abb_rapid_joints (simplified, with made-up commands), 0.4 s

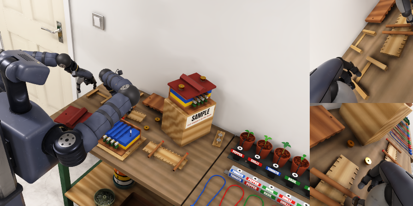R joints 102 6 -113 74 88 -104 147, 574 -86 52, 0 0 -100, 12 -99 0, 8, tips 15 30 124, 15 63 125, 6 44 74, -10 40 66, -21 39 60. L joints 95 53 -93 110 72 -59 38, 560 167 92, 0 0 -100, -90 43 0, 48, tips 15 -4 124, 15 -89 125, 7 -44 74, -10 -40 66, -21 -39 60. Torso joints 619. Base. Camera -501 -908 1153, 68 41 -61, 56 -83 7
T_ROB_R: MoveAbsJ [102.2,6.0,-113.1,74.1,88.4,-104.2,146.5], v10, fine, tool0;
T_ROB_R: g_MoveTo 8.3;
T_ROB_R: Set_thumb [15.3,30.2,124.0];
T_ROB_R: Set_index [15.4,63.3,125.0];
T_ROB_R: Set_middle [6.3,43.7,74.1];
T_ROB_R: Set_ring [-10.1,40.3,66.4];
T_ROB_R: Set_little [-21.2,39.4,59.7];
T_ROB_L: MoveAbsJ [95.0,52.6,-93.1,109.6,71.7,-58.7,37.6], v10, fine, tool0;
T_ROB_L: g_MoveTo 47.5;
T_ROB_L: Set_thumb [14.5,-3.9,124.1];
T_ROB_L: Set_index [15.0,-89.2,125.5];
T_ROB_L: Set_middle [6.6,-43.6,74.5];
T_ROB_L: Set_ring [-10.1,-40.3,65.9];
T_ROB_L: Set_little [-21.5,-39.1,59.7];
Set_torso [619.0];
Set_base [0.0,0.0,0.0];

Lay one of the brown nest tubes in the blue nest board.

T_ROB_R: MoveAbsJ [100.7,5.9,-113.6,74.4,87.5,-103.3,147.5], v40, fine, tool0;
T_ROB_R: g_MoveTo 8.5;
T_ROB_R: Set_thumb [15.3,30.1,124.0];
T_ROB_R: Set_index [15.4,63.8,125.1];
T_ROB_R: Set_middle [6.2,44.0,74.1];
T_ROB_R: Set_ring [-10.0,39.9,66.2];
T_ROB_R: Set_little [-20.5,39.4,59.2];
T_ROB_L: MoveAbsJ [95.0,52.6,-93.1,109.6,71.6,-58.7,37.6], v10, fine, tool0;
T_ROB_L: Set_thumb [14.6,-3.8,124.2];
T_ROB_L: Set_index [15.0,-89.4,124.7];
T_ROB_L: Set_middle [6.6,-43.7,74.6];
T_ROB_L: Set_ring [-10.1,-40.2,65.9];
T_ROB_L: Set_little [-21.2,-39.2,59.7];
